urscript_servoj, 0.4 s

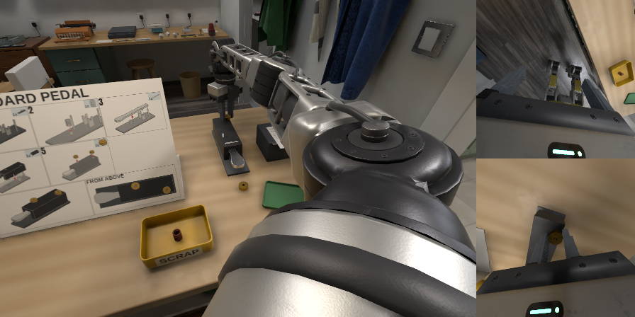R joints 76 59 -63 26 -106 90 160, 444 -645 75, 0 0 -100, -24 -97 0, 27. L joints 132 43 -102 107 -56 98 -117, 367 168 315, 0 0 -100, 0 -100 0, 110. Torso joints 386. Base. Head -61 40. Camera 81 -74 449, 37 -67 -64, -87 -49 0
servoj([1.3323, 1.0284, -1.1079, 0.4599, -1.8536, 1.5747, 2.7899]) # right
rq_move(192) # right
servoj([2.3052, 0.7576, -1.7757, 1.8669, -0.9780, 1.7161, -2.0425]) # left
rq_move(0) # left
set_torso([0.386])
set_base([0.000, 0.000, 0.0000])
set_head([-1.0636, 0.6967])

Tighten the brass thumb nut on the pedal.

servoj([1.3320, 1.0287, -1.1064, 0.4607, -1.8548, 1.5751, 2.8632]) # right
rq_move(174) # right
set_base([0.000, 0.000, -0.0001])
